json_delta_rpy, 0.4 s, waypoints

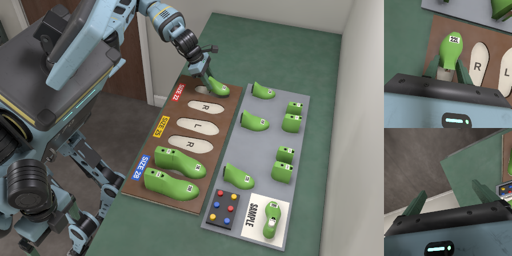R 401 -372 298, 0 0 -100, 0 100 0, 110. L 367 500 55, 50 9 -86, 17 -99 0, 40. Base. Camera 851 -580 1099, -31 59 -74, 88 47 0

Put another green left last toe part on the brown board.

{"right": {"position": {"x": -0.3, "y": 0.1, "z": 0.2}}, "left": {"position": {"x": 0.7, "y": 0.4, "z": -5.9}, "rotation": {"roll": 0.0, "pitch": 0.0, "yaw": -0.7}, "grip": 0.26}}
